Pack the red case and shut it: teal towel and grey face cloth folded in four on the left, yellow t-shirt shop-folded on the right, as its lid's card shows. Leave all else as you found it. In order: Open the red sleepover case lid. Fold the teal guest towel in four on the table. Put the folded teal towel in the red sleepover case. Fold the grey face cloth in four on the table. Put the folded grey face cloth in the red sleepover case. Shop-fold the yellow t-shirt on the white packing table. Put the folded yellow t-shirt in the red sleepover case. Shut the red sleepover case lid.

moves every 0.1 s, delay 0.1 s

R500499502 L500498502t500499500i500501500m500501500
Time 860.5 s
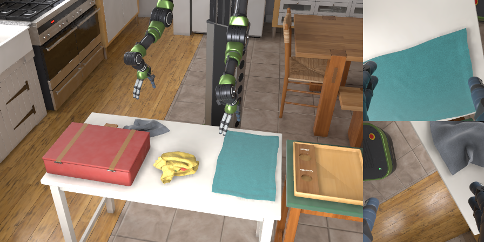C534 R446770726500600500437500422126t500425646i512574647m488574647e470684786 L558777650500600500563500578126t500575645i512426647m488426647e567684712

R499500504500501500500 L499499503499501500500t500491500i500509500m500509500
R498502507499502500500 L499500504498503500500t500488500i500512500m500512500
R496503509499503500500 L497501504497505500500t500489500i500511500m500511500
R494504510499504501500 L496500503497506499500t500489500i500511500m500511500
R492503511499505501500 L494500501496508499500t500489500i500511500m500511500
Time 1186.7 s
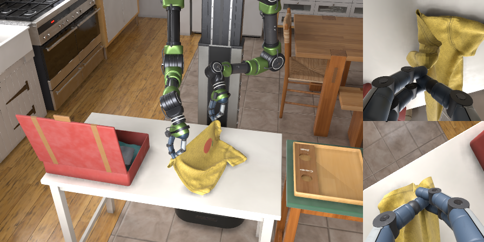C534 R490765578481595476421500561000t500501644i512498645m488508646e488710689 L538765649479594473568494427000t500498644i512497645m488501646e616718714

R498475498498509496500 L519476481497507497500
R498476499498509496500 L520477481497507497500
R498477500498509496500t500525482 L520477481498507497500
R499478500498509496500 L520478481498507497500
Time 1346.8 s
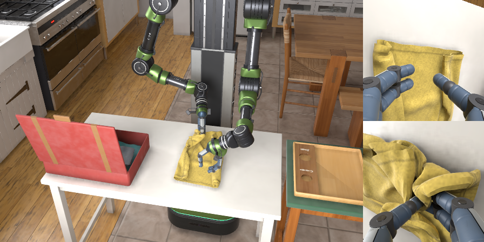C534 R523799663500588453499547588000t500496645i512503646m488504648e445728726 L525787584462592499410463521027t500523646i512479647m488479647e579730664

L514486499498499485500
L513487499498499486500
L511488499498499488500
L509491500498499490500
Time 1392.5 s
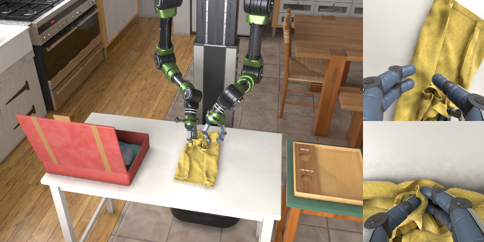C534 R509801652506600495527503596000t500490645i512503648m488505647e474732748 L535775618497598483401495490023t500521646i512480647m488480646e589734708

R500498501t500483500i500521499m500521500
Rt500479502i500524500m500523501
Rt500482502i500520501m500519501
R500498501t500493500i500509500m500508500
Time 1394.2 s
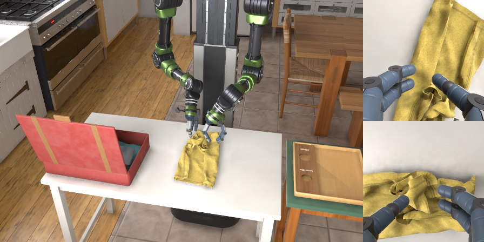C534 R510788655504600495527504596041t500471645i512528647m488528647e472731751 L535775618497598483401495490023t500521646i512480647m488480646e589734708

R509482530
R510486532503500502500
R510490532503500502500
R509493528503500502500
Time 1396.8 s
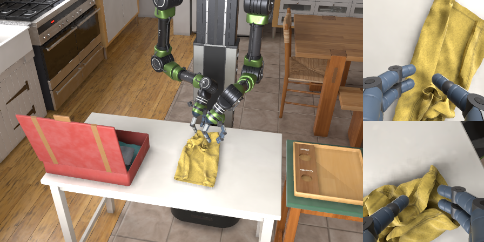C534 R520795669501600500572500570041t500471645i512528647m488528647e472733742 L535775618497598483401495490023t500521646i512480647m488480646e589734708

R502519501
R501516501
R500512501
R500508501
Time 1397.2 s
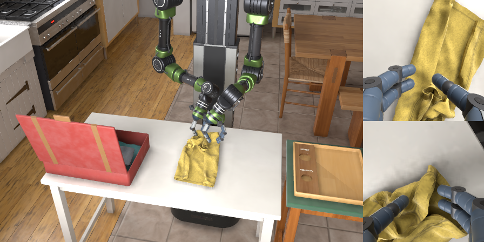C534 R520800669501600500575500566041t500471645i512528647m488528647e473733741 L535775618497598483401495490023t500521646i512480647m488480646e589734708

hold
hold
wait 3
Rt500504500i500495500m500495500
hold
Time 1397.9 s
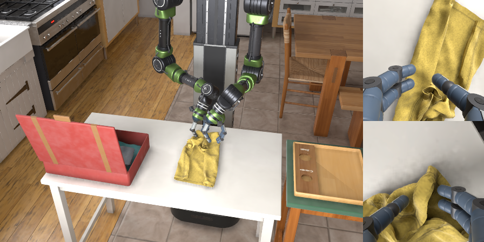C534 R520801669501600500575499566040t500471645i512528647m488528647e473733741 L535775618497598483401495490023t500521646i512480647m488480646e589734708

R500500500t500504500i500495500m500495500
Rt500504500i500495500m500495500
R501501500500501501500t500504500i500495500m500495500
Rt500504500i500495500m500495500
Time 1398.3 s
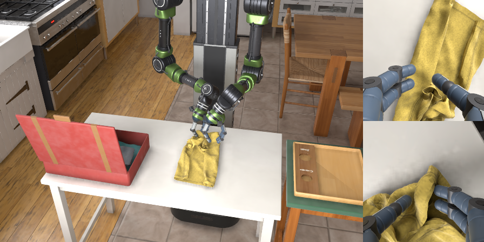C534 R520801669501600500575499566030t500475645i512522647m488523647e473733741 L535775618497598483401495490023t500521646i512480647m488480646e589734708

R501501501t500504501i500495500m500495500
R500501501t500504501i500495500m500495500
R500501501t500504500i500495500m500495500
R500501500t500506500i500495500m500495500
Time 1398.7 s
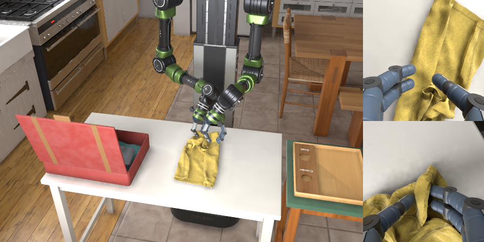C534 R521802669500600500575500566020t500480646i512517647m488517647e473733740 L535775618497598483401495490023t500521646i512480647m488480646e589734708

Rt500506500i500495500m500495500
Rt500505500i500495500m500495500
R500500501t500506500i500495500m500495500
Rt500506500i500494500m500495500
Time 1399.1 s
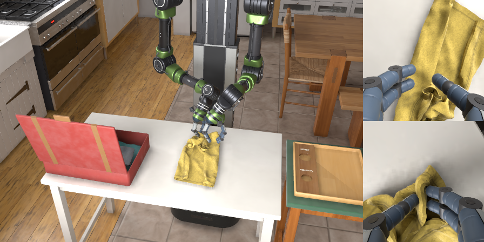C534 R521802669500600500575500566007t500487646i512511647m488510647e474733740 L535775618497598483401495490023t500521646i512480647m488480646e589734708

Rt500506500i500494500m500494500
Rt500506500i500494500m500494500
Rt500506499i500493499m500494499
Rm500494499
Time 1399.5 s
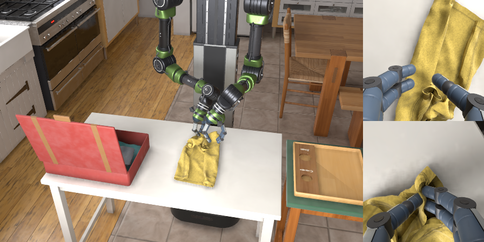C534 R521802669500600500575500566000t500492647i512506648m488506648e474733740 L535775618497598483401495490023t500521646i512480647m488480646e589734708

Rt500515493i500488495m500488495
Rt500526485i500480489m500480489
Rt500533477i500473484m500473484
Rt500533478
hold
Ri500475485m500474485
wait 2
R500499501500499500500 L503502504498501499500t500504500i500496500m500496500
R499498502500498500500 L505504506497503498500t500510500i500490500m500490500
R499496502500496500500 L509507507494506496500
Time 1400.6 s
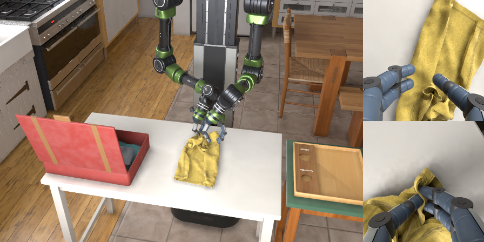C534 R521802669500600500575500566000t500493646i512504647m488504647e474733740 L535776619497598482401495490028t500523646i512478647m488478646e590734708

R498495503499494500500 L512507507492508495500
R498493502499492500500 L515508506490511493500
R497492503499490500500 L518509506488513491500
R496492503500489500500 L519509506487515489500
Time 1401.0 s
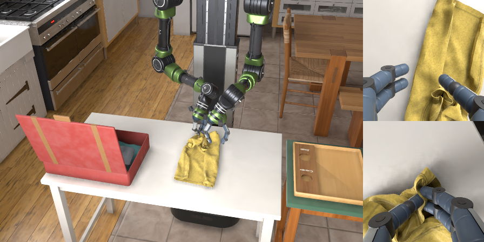C534 R520801669500600500571500571000t500493646i512504647m488504647e472733742 L539778620500597475400500499043t500531646i512471647m488470646e592734712

R496492503500488500500 L520508507486517488500
R495493504500488500500 L519507507486518488500
R495493504499487500500 L518506508486518488500
R495494504499487499500 L516505508487519489500
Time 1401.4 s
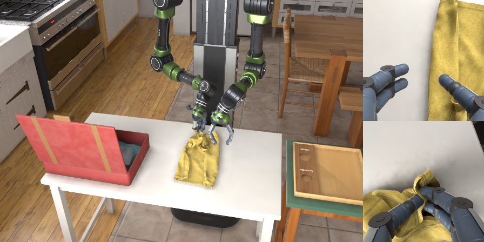C534 R519798670500600500562500579000t500493646i512504647m488504647e470732744 L545780622506592460402513516043t500531646i512471647m488470646e594733718

R495495504499487499500 L515504508487519489500
R495496504499487498500 L514503508488519489500
R494497504499488497500 L513501508488519488500
R493497504499488497500 L511501508488519488500
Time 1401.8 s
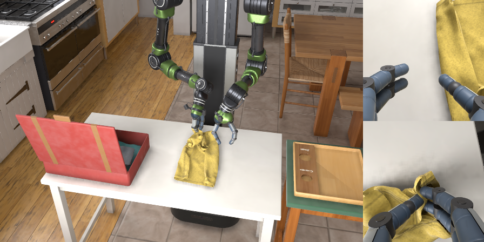C534 R517797671502600499549500587000t500493646i512504647m488504647e466731749 L550782624507584446410529533043t500531646i512471647m488470646e598731726

R493497504498488496500 L509500508488520488500
R493497504498488496500 L508499508488520489500
R493498504498488496500 L507498508489520489500
R494498503498489496500 L505498508489520489500
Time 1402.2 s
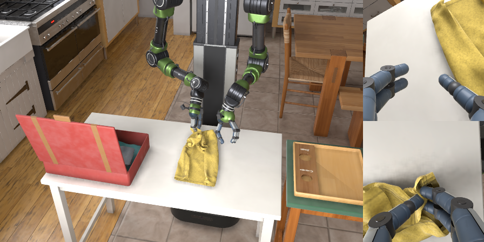C534 R515796672505600498539500592000t500493646i512503647m488504647e463730753 L552782625505576436422543545043t500531646i512471647m488470646e600730730

R494498503498490496500 L504498508489520489500
R496499502498492497500 L503497508490521489500
R496499502499494497500 L502496508490521490500
L501496509490521490500
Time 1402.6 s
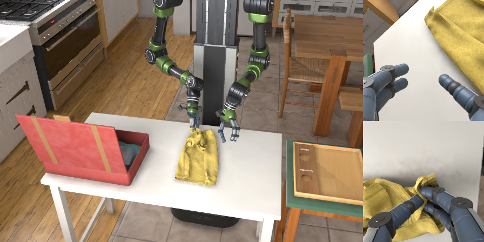C534 R514796673509600497528500596000t500493646i512503647m488504647e461728759 L553780628497568426440558556043t500531646i512471647m488470646e603728736

L499496508490521490500
R500500501 L498496509490521489500
L497496508490521489500
L496496509491521489500
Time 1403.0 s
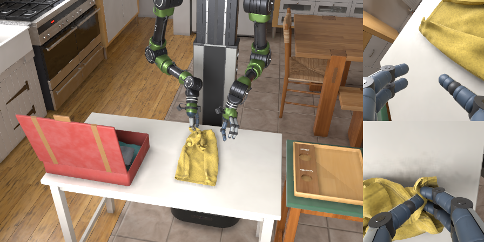C534 R513796673511599497527500596000t500493646i512503647m488504647e461727760 L553779630488561422458568560043t500531646i512471647m488470646e605726739

L496496508491522490500
L494495508491522490500
L494495508491522490500
L493495508491521490500
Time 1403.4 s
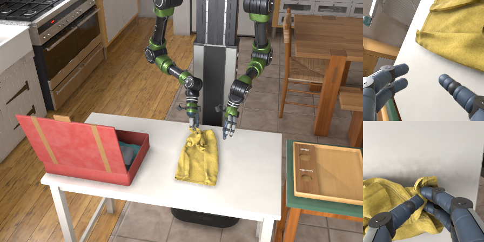C534 R513796673511599497527500596000t500493646i512503647m488504647e461727760 L551778632477556420479577560043t500531646i512471647m488470646e607725742

L493496508491521490500
L492496507491522490500
L491496507491522490500
L491496507491522490500
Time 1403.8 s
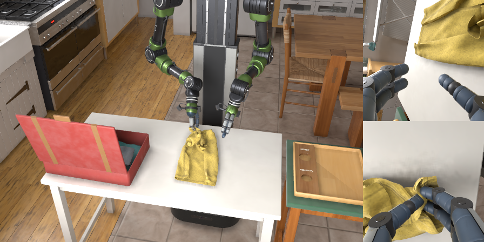C534 R513796673511599497527500596000t500493646i512503647m488504647e461727760 L548776635462551422504584553043t500531646i512471647m488470646e609724744

L490496507491522490500
L490496507491522489500
L490496506491521489500
L490497506492521489500
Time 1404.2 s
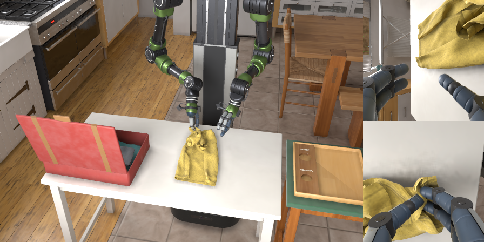C534 R513796673511599497527500596000t500493646i512503647m488504647e461727760 L545775636452549427522587544043t500531646i512471647m488470646e610723744

L490498507492521490500
L489498508492522490500
L490499509492522490500
L490499509492522489500
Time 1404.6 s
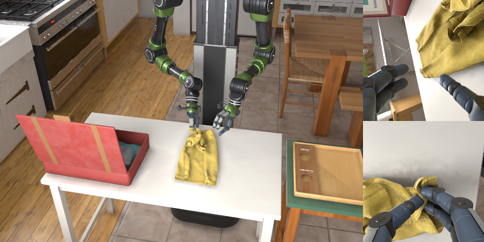C534 R513796673511599497527500596000t500493646i512503647m488504647e461727760 L542775639440549436542587527043t500531646i512471647m488470646e611723744

L491500510492522489500
L491501510492522489500
L491501511493522489500
L492502512493522489500
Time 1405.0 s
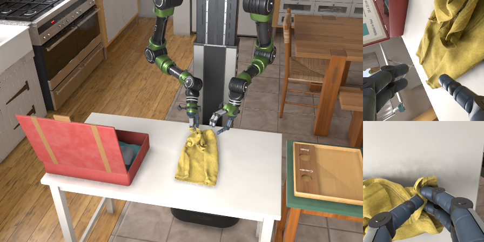C534 R513796673511599497527500596000t500493646i512503647m488504647e461727760 L539775642432551447556582508043t500531646i512471647m488470646e612723743

L493502513493522489500
L494503513493522489500
L494503513493522489500
L495504513493522489500
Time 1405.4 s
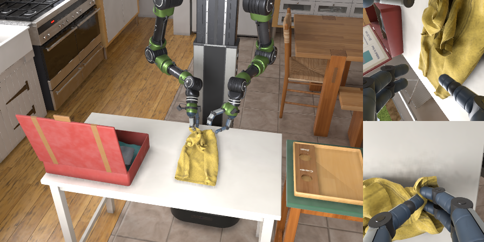C534 R513796673511599497527500596000t500493646i512503647m488504647e461727760 L537776646428555458564576491043t500531646i512471647m488470646e613723743

L496504513493522489500
L496504514494522488500
L497504514494522488500
L498505514494521488500
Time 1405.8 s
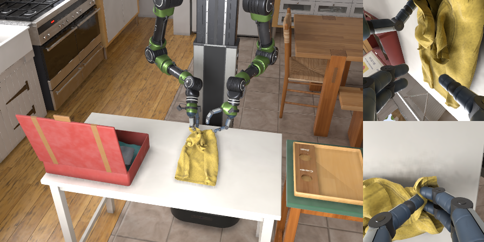C534 R513796673511599497527500596000t500493646i512503647m488504647e461727760 L535777650427562471568567471043t500531646i512471647m488470646e614723742

L499505513494521488500
L500505513493522488500
L500505512493522488500
L501505512494522488500
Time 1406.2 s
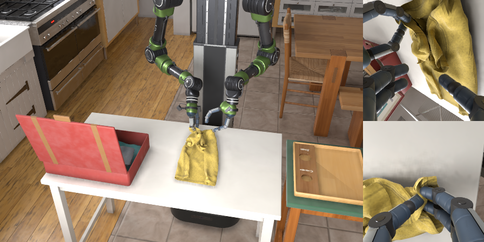C534 R513796673511599497527500596000t500493646i512503647m488504647e461727760 L535779655430570484566554448043t500531646i512471647m488470646e616723740

L501505512494522488500
L503505511494521488500
L503505511494521488500
L504505511494521488500
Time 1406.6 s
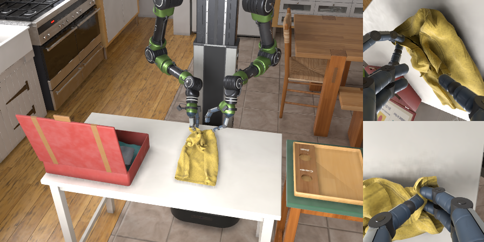C534 R513796673511599497527500596000t500493646i512503647m488504647e461727760 L536781658436577493560544433043t500531646i512471647m488470646e617724739

L504505510494522488500
L505505509493522488500
L506504508493522488500
L506504507493521488500
